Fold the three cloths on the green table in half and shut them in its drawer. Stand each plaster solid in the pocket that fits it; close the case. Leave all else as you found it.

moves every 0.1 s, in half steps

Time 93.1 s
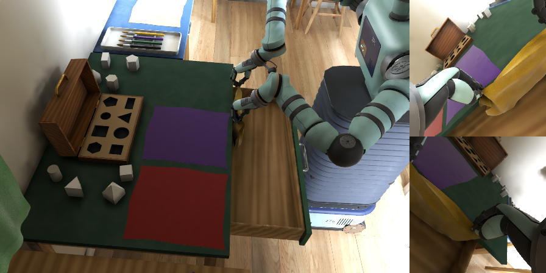C550 R543719510500600500400500506000t515542601i518553605m505549604e583648577 L538719462501600500600499494000t512458600i519456606m503460607e601674397

R527518503500500496500 L528518500500500496500
R533510502500500496500 L533510498499500496500
R535508502500500494500 L535508497498500494500
R535510502500500494500 L535510497500500494500
R535514502500500494500 L532512499500500494500
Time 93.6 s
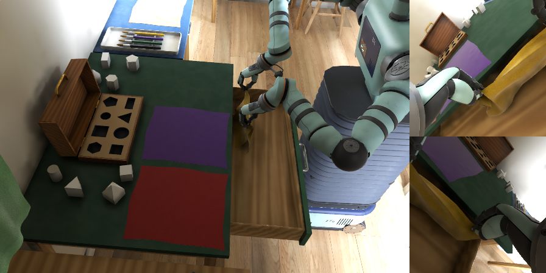C550 R551723509505600500400505506000t515542601i518553605m505549604e582649577 L547723462505600500600495494000t512458600i519456606m503460607e604676394

R533518502500500494500 L532516499500500494500
R530520501500500494500 L531518497499500492500
R530520499499500492500 L529518497499500492500
R528520500499500492500 L527520498500500494500
R524520501500500494500 L523520500498500494500
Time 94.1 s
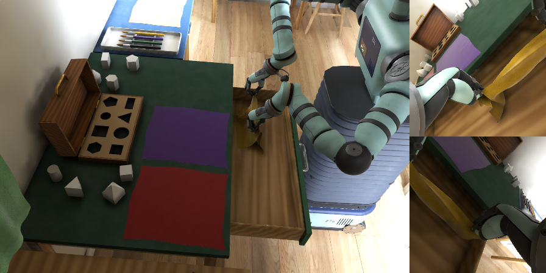C550 R559729509511599500401511506000t515542601i518553605m505549604e582653576 L555729461511599500599489494000t512458600i519456606m503460607e606677393

R520516503 L519514499499500496500
R516510502499502496500 L515510499500500496500
R510504503
hold
R501498504502500499500
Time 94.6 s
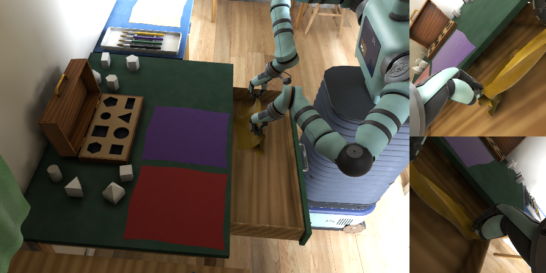C550 R562731508514599499401514506000t515542601i518553605m505549604e582655576 L558731461514599500599486494000t512458600i519456606m503460607e607678392

hold
R501498504500500500500
L503498501
R506504504499500498500 L507502502
R512508504500500496500 L513508499499500496500
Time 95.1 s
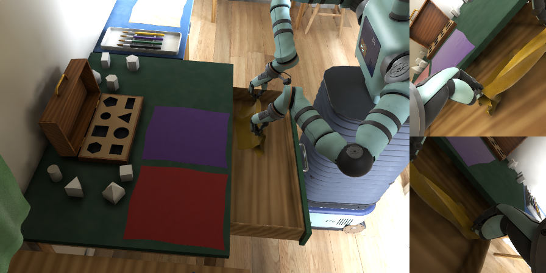C550 R563732508515599499401515506000t515542601i518553605m505549604e582655576 L559732461515599500599485494000t512458600i519456606m503460607e607679392

R519512504500500496500 L517512500498500494500
R522516502500500494500 L522516500500500494500
R524518501499500492500 L523516500500500494500
R527518503499500492500 L525518499499500492500
R527518503499500492500 L525518499499500492500
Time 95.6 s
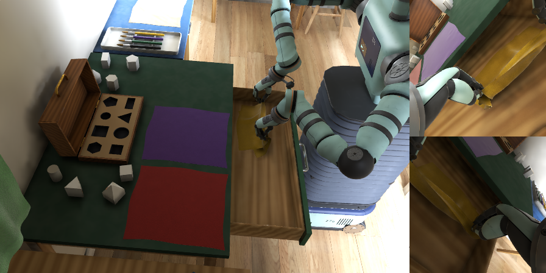C550 R569737508521598499402521506000t515542601i518553605m505549604e583658576 L565737461521598499598479494000t512458600i519456606m503460607e609680392

R526520501499500492500e503526501 L525516499499500492500
R528518500499500492500e503526501 L525516499499502492500
R529516502499500492500 L527516498499502492500
R527516503500500494500 L528516500500500494500
R527516503502500493500 L528516500500500494500
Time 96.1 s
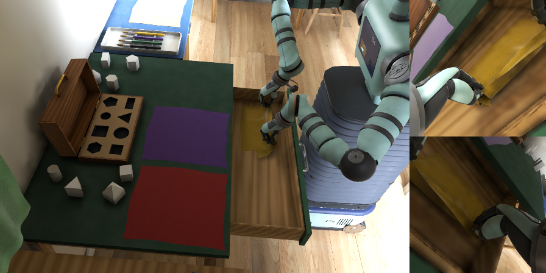C550 R576742508528596498404528505000t515542601i518553605m505549604e583663576 L572743461528596499596472494000t512458600i519456606m503460607e610682391

R529516502502502493500 L527516498499500492500
R529516502500502494500 L527516498
R526514501500500494500 L525514499498500494500
R524512501500500494500 L523510500500500494500
R520510503 L519508499500500496500
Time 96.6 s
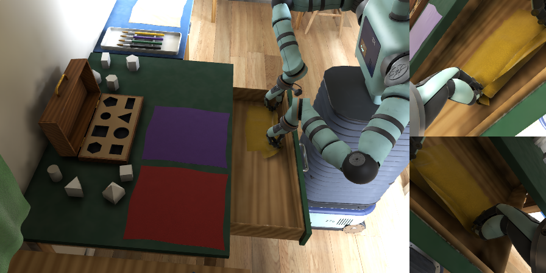C550 R583747507533594498406533506000t515542601i518553605m505549604e583667575 L579747460533594499594467494000t512458600i519456606m503460607e613684390

R516506502499500496500 L515506499
R510502503 L509502501499500498500
L504498500
hold
hold
R501502504500500496500 L500500500499500496500t506472481i494530482m502516489
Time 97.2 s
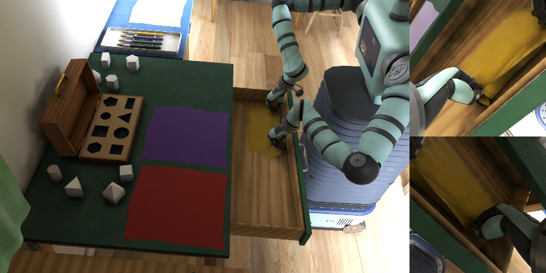C550 R584747507534594498406534506000t515542601i518553605m505549604e584668575 L580748460534594499594466494000t512458600i519456606m503460607e613685390

R501504504500500494500t502521487i499480492m499493497 L500504500499500492500t504481489i496522488m501508494
Rt499499499i499493498m499501500 Lt501502501i498504497m500495498
R501498502499500498500t497483503i498502500m499506501 Lt500518504i499491499m500486499
Rt496480503i495505501m499507501 Lt500522505i498489499m499484500
Rt496479503i497505501m499506501 Lt500527505i498490498m500485499
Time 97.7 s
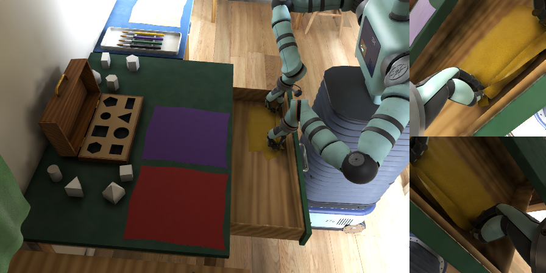C550 R584748507537593498407537506009t514531603i518553605m504553605e584669576 L580748460537593498593463494005t513467603i519449605m503449606e613685391

Rt498490501i499503500m500503500 Lt500515502i499494499m500493499
Rt500498500i500501500 Lt500504500i499499500m500498499
Rm500499500 Lt500498500i500501501
hold
Lm500501500
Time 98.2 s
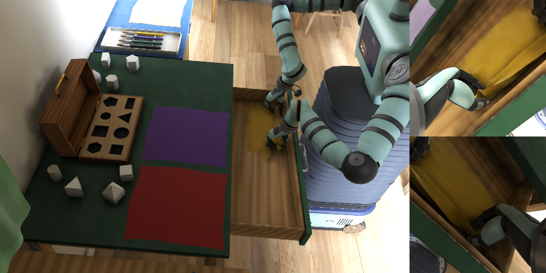C550 R584748507537593498407537506020t513523604i518556605m503556605e584669576 L580748460537593498593463494022t513478604i518444606m503443605e612685391

Lm500501501
hold
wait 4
R501498504
R500498504 Li500500499
hold
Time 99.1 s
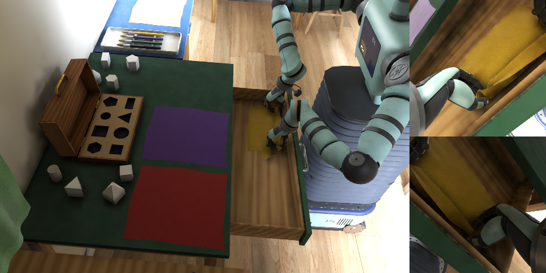C550 R584748508537593498407537506020t513523604i518556605m503555605e584669576 L580748460537593498593463494021t513477604i518445605m503444605e612685391

hold
Lm500500499
R503496501 L501496502i500500501
R503490501 L501488502
R503482501 L503480501
R503476501 L503478501m500500501
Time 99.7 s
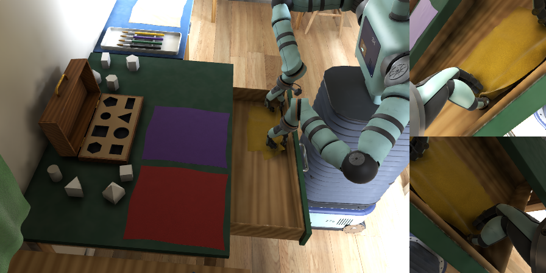C550 R584747508537593498407537506020t513523604i518556605m503555605e584667576 L580747460537593498593462494021t513478604i518445606m503444604e612684390

R503474501 L503476501
R501474502501500502500 L501472502499500503500
R501472502501500504500 L501468502500500504500
R496464501500500506500 L496462501500500506500
R492456501501500508500 L492458501501500508500
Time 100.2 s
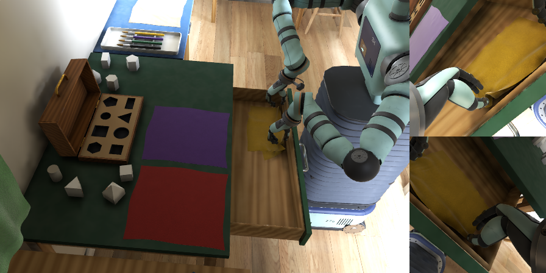C550 R583739508535594498406535506020t513523604i518556605m503555605e583661576 L579739460534594498594466494021t513478604i518445606m503444605e611679389

R487456501502500510500e498474505 L488458502499500509500
R485460501501500508500 L486460503499500509500
R488470502500500506500 L488468502500500506500
R493480503500500504500 L492480501501500504500
R496488501 L496488501
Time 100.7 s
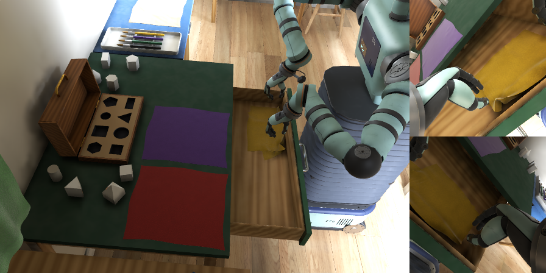C550 R580730508528596498404528506020t513523604i518556605m503555605e582655577 L575731460528596499596472494021t513478604i518445606m503444605e610675388

hold
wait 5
L501496504
hold
L501498502
hold
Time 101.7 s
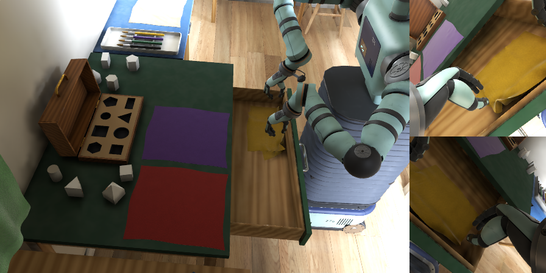C550 R579730508528596498404528506020t513523604i518556605m503555605e582655577 L575730460528596499596472494021t513478604i518445606m503444605e610675389

R503498501501500502500 L502498499499500503500
R499494498 L499500492
R494490496499500503500 L495504481499500503500
R488484492500500504500 L492514469500500504500
R484480487500500506500 L489522461500500506500
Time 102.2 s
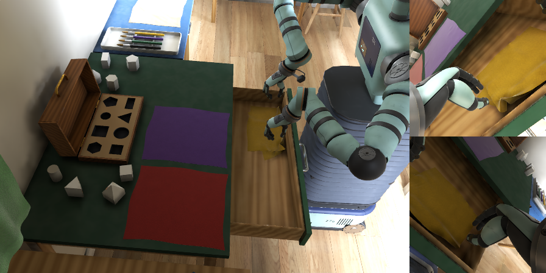C550 R578729507526597499404526506020t513523604i518556605m503555605e582654576 L574732456526597498596474494021t513478604i518445606m503444605e613674386

R481474484501500508500 L490528463501500508500
R479472484501500508500 L493532471501500508500
R482472486501500508500 L495532482
R483474489499500509500 L496528491
R483476489499500509500 L498526494
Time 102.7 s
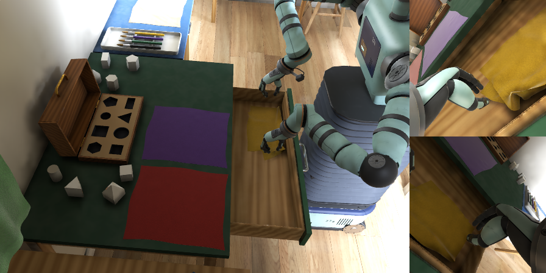C550 R572722502518598499402519506020t513523604i518556605m503555605e582649571 L571741449521598499598479494021t513478604i518445606m503444605e619677383

R486476491500500506500 L499526496
R490478491500500506500 L499524498
R491482493 L502518499
L503508501
R500494500
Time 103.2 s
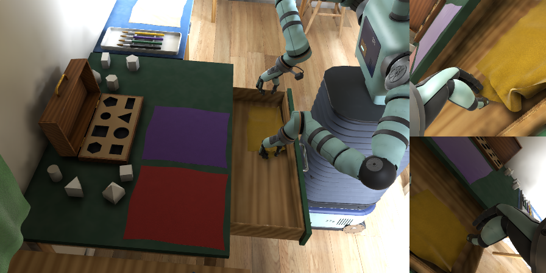C550 R568718500514599499401514506020t513523604i518556605m503555605e582646569 L571748448521598499598479494021t513478604i518445606m503444605e620680384

hold
hold
L501496502
hold
L501496502
hold
L501496502
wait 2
L503502501
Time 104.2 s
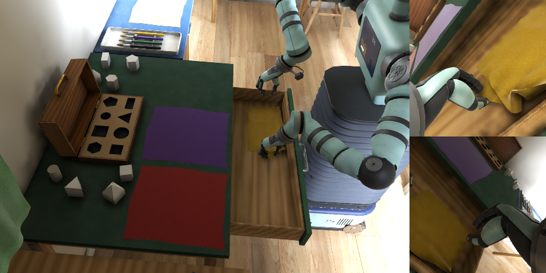C550 R568718499514599499401514506020t513523604i518556605m503555605e582646569 L570748448521598499598479494021t513478604i518445606m503444605e620680384

L503506501
hold
hold
hold
L501500502
L501502502
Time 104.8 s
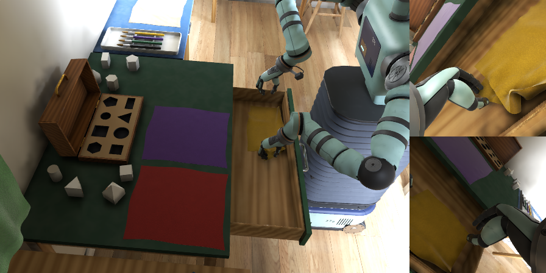C550 R568718499514599499401514506020t513523604i518556605m503555605e582646569 L570749448521598499598479494020t513478604i518445605m503445605e620681384

L503502501
hold
Li500498500
Lm500499500
L503500501
L496500501i500497500
L488500502
L482500503i500496501
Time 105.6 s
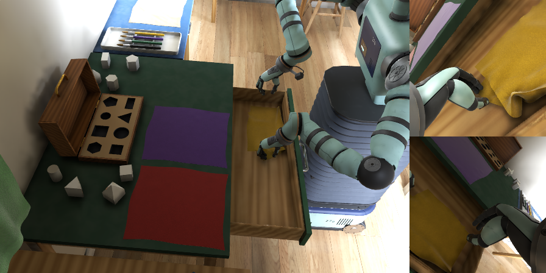C550 R568718499514599499401514506020t513523604i518556605m503555605e582646569 L569749448521598499598479494020t513477604i518446604m503445605e620682385

L482500503e484500508
L482500505m500498501
L482500505
L482500505i500495502
L482500505m500497501
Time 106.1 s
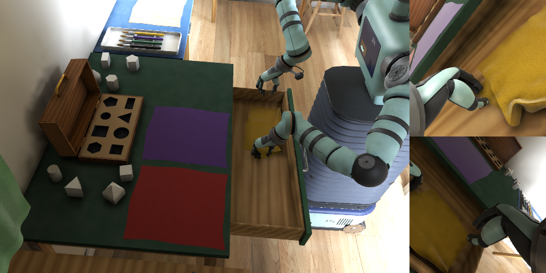C550 R568718500514599499401514506020t513523604i518556605m503555605e582646569 L563749449521598499598479494019t513477604i518446605m504445605e616682387

L482500505
L483500506i500494501
L483502506
L484502508
L484500508i501494501
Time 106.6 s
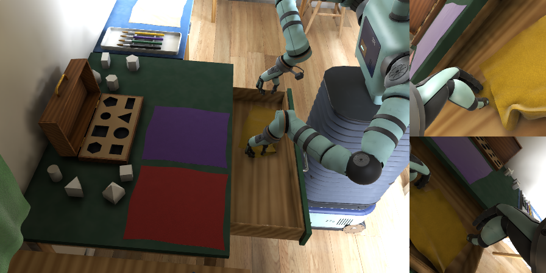C550 R568718500514599499401514506020t513523604i518556605m503555605e582646569 L558749450521598499598479494020t513477604i517445605m504444605e613683389

L486502508i501494501
L493502505m500499500
hold
hold
L503500503500496500500t500506500i500487501m500493501
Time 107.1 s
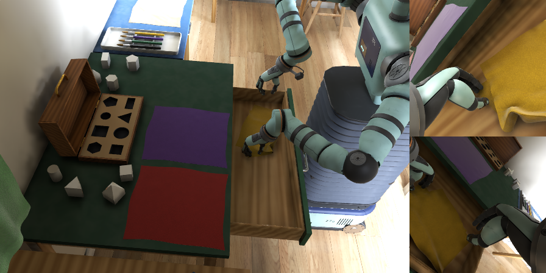C550 R568718499514599499401514506020t513523604i518556605m503555605e582646569 L556749451521598499598479494021t513477604i518445605m504443605e612683390

L505500502500490500500t500511500i500480500m500486500
L507500502t500512500i500477499m500483500
L509502501i500479498m500485499
L511502500i500484498m500490499
L511504500
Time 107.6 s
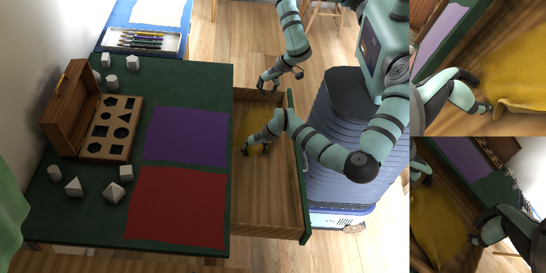C550 R568718500514599499401514506020t513523604i518556605m503555605e582646569 L557748451520598500598480498052t513489605i517425604m504426604e612683390

L508502499i501494500
L508502499t500493500i500504501m500500501
L509502501t501483498i500514501m500506501
L509502501t502472493i500523499m500511500
L509502501500498504500t503467488i500527497m500514499
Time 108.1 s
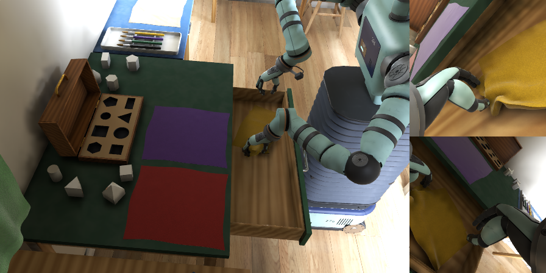C550 R568718500514599499401514506020t513523604i518556605m503555605e582646569 L559749451520598500598480499032t514476603i517433605m504429604e613683389

L510502503499496513500t502479493i500517497m500511499
L508502503499494520500t500495500i500506499m500507500
L505502502499496520500t499507505i500498501
L504502500500498517500t498529508i500487503m500497502
L503502501501500515500t498531506i500484502m500492501
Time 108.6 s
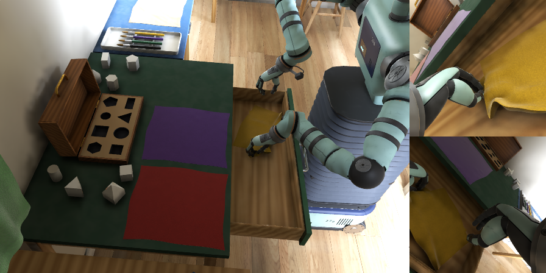C550 R568717499514599499401514506020t513523604i518556605m503555605e582646569 L559750451504600500600496502010t514465601i518445604m504440604e618687388

L503502503500500511500m500491501
Li500489501m499491501
Lt500509500i500493500
L503502501500500500500t500508500i500498500
Lt500509500
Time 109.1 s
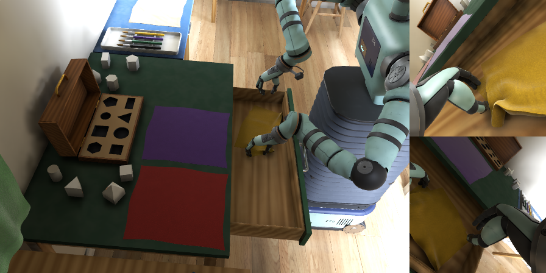C550 R568718500514599499401514506020t513523604i518556605m503555605e582646569 L559750451499600500600501502043t513486604i518430605m503431605e619688388

Li500501500m500497500
Lt500509500
hold
Lt500507500
L503502501t500508500i500498500m500497501
Lt501515499i500492500m501490500
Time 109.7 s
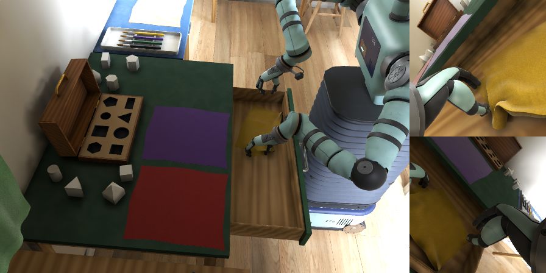C550 R568718500514599499401514506020t513523604i518556605m503555605e582646569 L559750451499600500600501502048t512491604i517432605m503430605e619688388

L504504500t501522498i500484500m501483500
L506504500500502500500t501527495i500481499m501476499
L508502499500504500500t501524493m500478498
L506502500500504500500t500509497m500482498
L506500500500504500500t499496502
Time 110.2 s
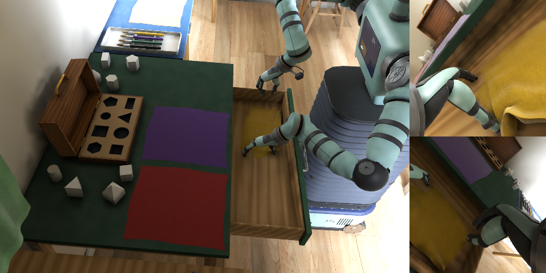C550 R568718499514599499401514506020t513523604i518556605m503555605e582646569 L560751451499600500600501500081t513521599i518411604m504403604e620688387

L508498499500506500500t499491504
L511496500t500492503m499506501
L511496500500504500500t500495502m499509502
L508498499500506500500m500509502
L508498499t500498501m500506501
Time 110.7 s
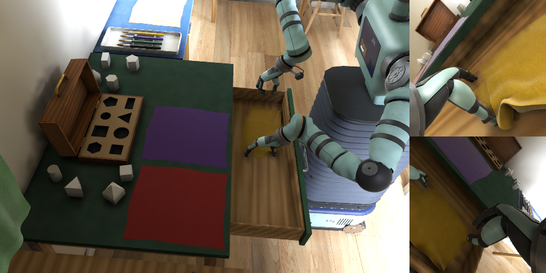C550 R568717500514599499401514506020t513523604i518556605m503555605e582646569 L562751450498600500600502495081t513511603i518410604m503406604e622687386

L508498499499504498500m500505501
L508500499499506498500t499498500m500505501
L509500501t499499500m500505501
L511500500500504500500m500506501
L508500499
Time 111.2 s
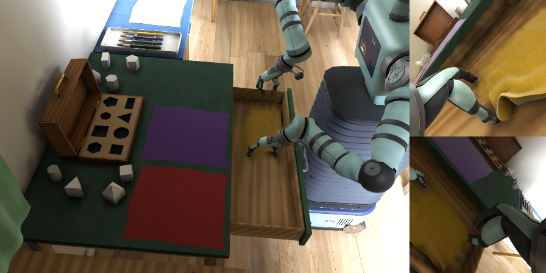C550 R568718500514599499401514506020t513523604i518556605m503555605e582646569 L564750450498600500600502491081t513509604i518410604m503409605e623685385

L506500500m500505501
Lt499501499
L504500500499502498500
Lt500502499m501504501
Lt500502500m501504502
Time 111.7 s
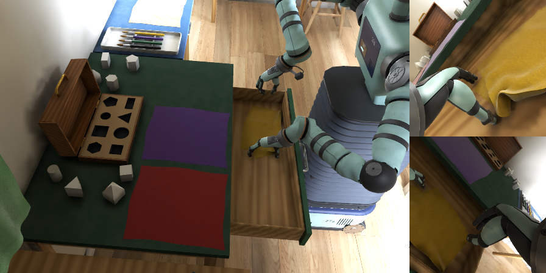C550 R568718499514599499401514506020t513523604i518556605m503555605e582646569 L564750450498600500599502490081t512510603i518410604m503410605e623685384

hold
hold
hold
L503492501t501499500
L503480501
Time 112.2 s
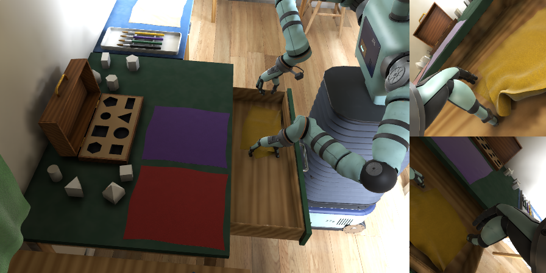C550 R568718499514599499401514506020t513523604i518556605m503555605e582646569 L565749450499600500599501490081t513511603i518410604m504413606e623685384

L501466502m500500499
L501458502m500497499e490472495
L503464501
L503474503
hold
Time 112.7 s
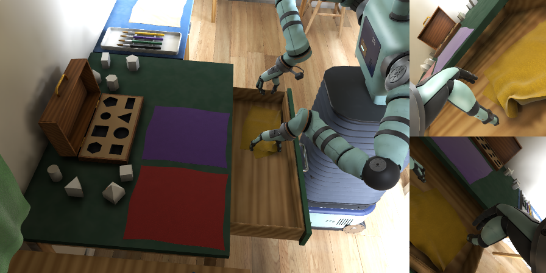C550 R568718500514599499401514506020t513523604i518556605m503555605e582646569 L565741450499600500599501490081t513510603i518410604m504411606e622679383

L500494500
hold
L503496501
hold
Rt500499500i500501500m500501500 Lt499498501
R502502506501502502500t500493500i500506500m500507500 L498498505t499488501i500506501m500506499
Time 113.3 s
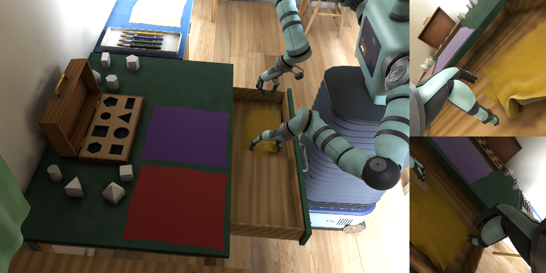C550 R568718500514599499401514507021t513523604i518556605m503556605e582646569 L564741450499600500599501490081t513510603i518411604m504411606e622679382

R501510513500504506500i500507500 L492496512500502500500t500483501i500512501m500511499
R500516517501506508500m500506500 L489496515500504500500i500512501m500511500
R500520522501508508500e500498500 L485496516500506500500t500488500i500512500m499513500
R499520520501508508500e501488491 L483496517500508500500t500488500i500512500m499512500
R499522520501508508500e501486485 L485494516501506502500t500494500i500511500m500512500
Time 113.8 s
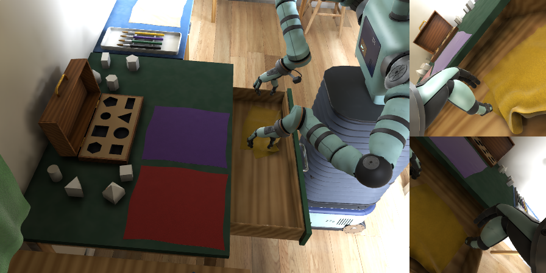C550 R567723504507600499401507513034t513516604i518563605m503563605e582645568 L560741453499600500599501485047t513488604i517430605m503429605e618680385

R500522517501508508500e500490483 L484494515501506502500t500495500i500510500m500510500
R500522517502508510500e500494478 L484496515500506500500t500497500i500505500m500505500
R500524517501508508500e500494478 L482498515500506500500t500499500i500501500m500499500
R501526515500506506500e500496478 L483498517t501488498i500508498m500503499
R501526513501504504500e500500478 L483498517500502500500t500499500i500501500m500502500
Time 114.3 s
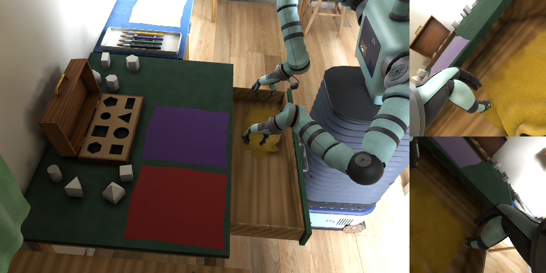C550 R566731508500600500402500520034t513516604i518563605m503563605e582642563 L555741458499600501598501480031t513481604i517439605m503436605e614682388

R501526513e501500480 L482496515t500492499i500506499m500504500
R501526513e499508487 L482500515t499504501i500497501m500500501
R500526511 L483502513
R501528508 L486502509
R501526504 L494502507
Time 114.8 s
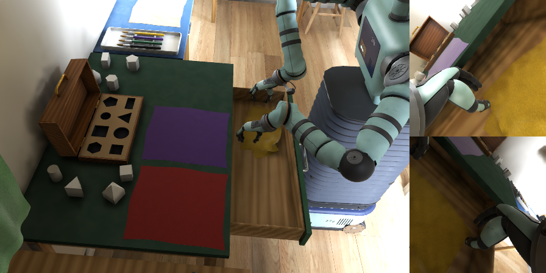C550 R566740511500600501402499520034t513516604i518563605m503563605e582645560 L550742460499600501598501480033t512483605i517438605m503437606e610684392

R503524501 L499506503
R503520501 L503510501
R503520503 L503510501
R503518503 L503510501
R501510502 L503506501
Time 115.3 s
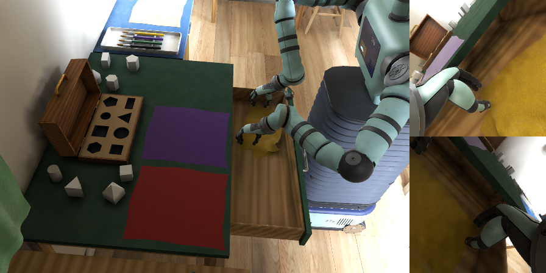C550 R566746511500600501402499520034t513516604i518563605m503563605e582650559 L550746460499600501598501480034t512484605i517438605m503437606e611686392

hold
R503498501
hold
L501498502
hold
hold
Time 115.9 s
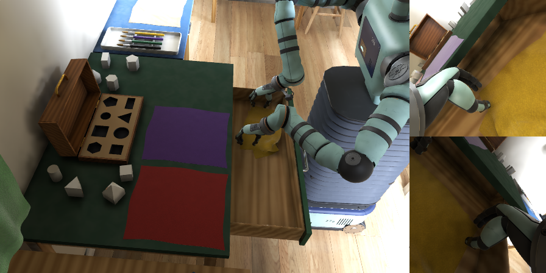C550 R566746511500600501402499520034t513516604i518563605m503563605e582651559 L550746461499600501598501480034t512484605i517438605m503437606e611686393

R501500502 L505498502
R501504502 L510504503
R503510501 L511510502
R503512501 L507512502
R501512502 L505512502
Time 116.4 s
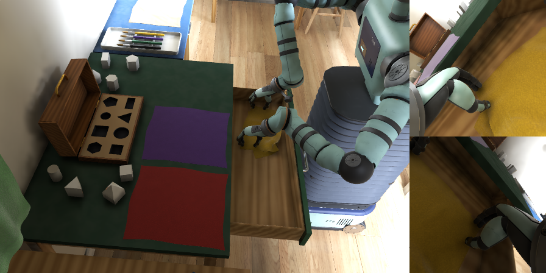C550 R566749511499600501402499520034t513516604i518563605m503563605e582653558 L551749461499600501598501480034t512484605i517438605m503437606e612688393

R503514501 L503512503
R503510501 L501508502
L502506499t501500500
R501506502500500500500i500499500
Rt500499501
Lt501500500i500501500m500501500
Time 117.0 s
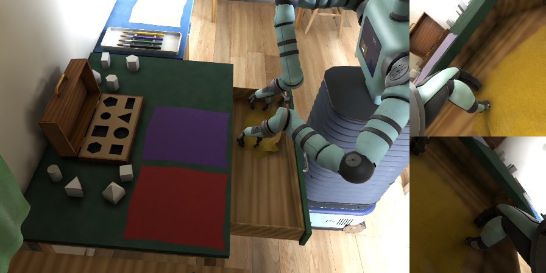C550 R566750511499600500402499520034t512517604i518563605m503563605e582654558 L552750461500600501598501480034t512484604i517438605m503437606e612688393

Rt500504500i500495500m500495500 Lt501496500i500506500m500506500
hold
Ri500495500m500495500 Li500506500m500506500
Rt501504500i500495500m500495500 Lt501496500i500506500m500506500
Ri500495500m500495500 Lt501495500i500506500m500506500
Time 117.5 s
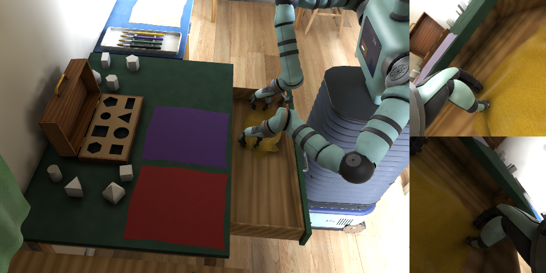C550 R566750511499600500402499520026t512518604i518558605m503556605e582654558 L552750461500600501598500480025t512483604i517445606m503445606e612688393

Rt501504500i500495500m500495500 Li500506500m500506500
Rt500504500i500495500m500495500 Li500506500m500506500
R501506502t500505500i500495500m500495500 Lt501500500i500506500m500506500
Ri500495500m500495500 Li500507500m500506500
Rt501505500i500495500m500495500 Li500507499m500506499
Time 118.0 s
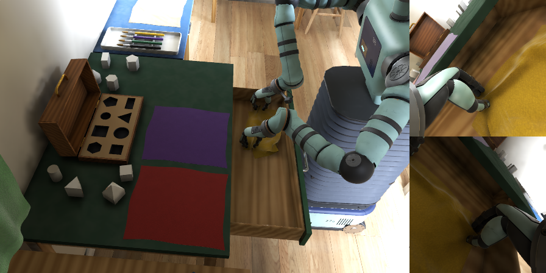C550 R566750510499600500402499520017t512520605i518551605m503549605e582654558 L552750461499600501598501480017t512482604i518453606m503453606e612688393

Rt501506500i500495500m500495500 Li500508499m500506500
Rt501506500i500495500m500495500 L503506501t500499500i500508498m500506500
Rt501506500i500494500m500495500 Lm500505500
Rt501501500i500494500m500495500 Lt501489498i499505498m500503498
Ri500494499m500495500 Lt503472491i498515492m501508495
